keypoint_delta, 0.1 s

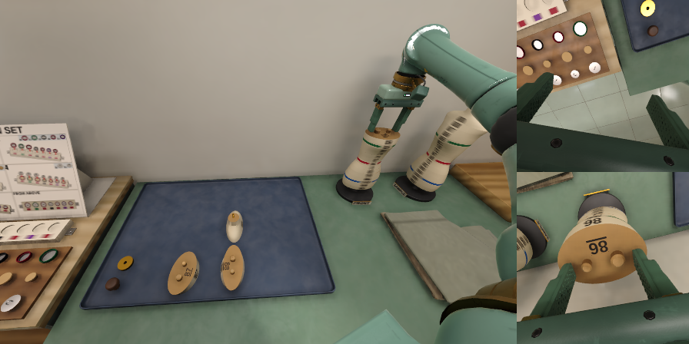R 389 292 536, -1 100 0, -100 -1 -3, 68. L -533 263 178, 0 100 0, 88 0 -48, 110. Base. Camera 579, 0 67 75, 100 0 0

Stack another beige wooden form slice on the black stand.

R490470495500500501500500498 L500500500 B500500500
